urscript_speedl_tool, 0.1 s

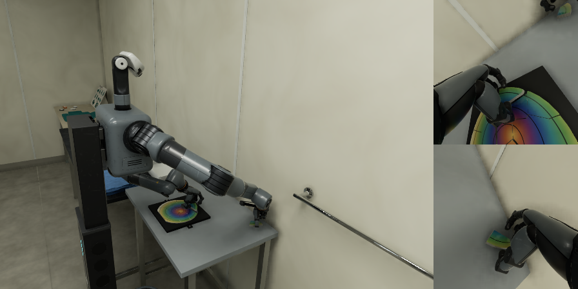R 237 835 1200, 0 100 1, 25 0 97, 31, tips 17 14 108, 27 78 110, 6 44 75, -13 41 66. L -90 827 1307, 0 100 0, -72 0 -70, 19, tips 17 -22 108, 26 -69 109, 6 -45 63, -14 -43 56. Base. Camera 854, 1 34 94, 100 -4 0

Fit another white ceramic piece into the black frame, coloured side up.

speedl(in_tool([-0.002, -0.001, 0.007, 0.00, 0.00, 0.00]), a=5) # right
rq_move(173) # right
set_thumb([0.000, 0.000, 0.000]) # right
set_index([0.000, 0.000, 0.000]) # right
set_middle([0.000, 0.000, 0.000]) # right
set_ring([0.000, 0.000, 0.000]) # right
speedl(in_tool([0.000, 0.000, 0.000, -0.04, -0.01, 0.00]), a=5) # left
rq_move(246) # left
set_thumb([0.000, 0.000, 0.000]) # left
set_index([0.000, 0.000, 0.000]) # left
set_middle([0.000, 0.000, 0.000]) # left
set_ring([0.000, 0.000, 0.000]) # left
set_base([0.000, 0.000, 0.00])
